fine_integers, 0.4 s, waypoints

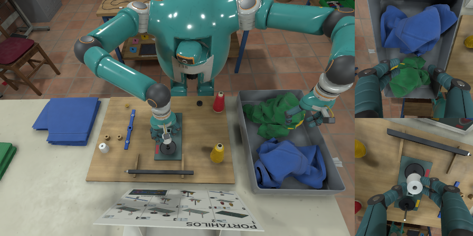R 517 -105 965, 2 -1 -100, 28 -96 2, 24, tips 0 -21 145, 12 21 147, -12 20 146. L 499 369 1037, 0 0 -100, 0 -100 0, 58, tips 0 38 145, 12 -37 147, -12 -37 147. Base. Camera 877 -9 1622, -56 -7 -83, -4 100 -6
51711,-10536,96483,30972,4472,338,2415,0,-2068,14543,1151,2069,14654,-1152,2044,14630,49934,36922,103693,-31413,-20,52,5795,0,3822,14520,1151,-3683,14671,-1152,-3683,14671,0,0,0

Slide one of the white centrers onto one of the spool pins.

51691,-10524,95448,30978,4467,338,902,0,-1087,14201,1152,1351,14428,-1151,1428,14420,49928,36928,103705,-31414,-19,49,5819,0,3817,14516,1152,-3720,14675,-1152,-3720,14675,-12,-10,1
